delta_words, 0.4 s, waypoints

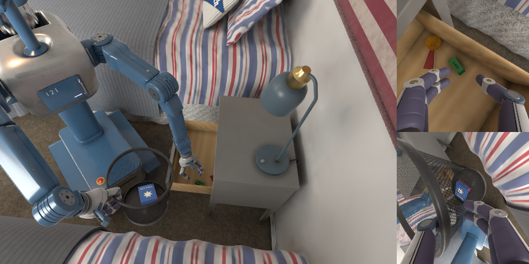R -254 775 253, 30 89 34, -59 45 -67, 1, tips 0 -9 144, 12 9 145, -12 9 145. L -6 1183 529, 24 91 -33, -90 9 -42, 48, tips 0 33 145, 12 -32 147, -12 -32 147. Camera 1256, 1 83 56, 100 -2 0

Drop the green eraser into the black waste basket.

R up 2 tipaway 1 tipright 1 close 1t500521487i500487494m500484493 L right 24 down 40 near 14 tipnear 1 ccw 1 tipright 3 close 13t500492500i500510499m500510499
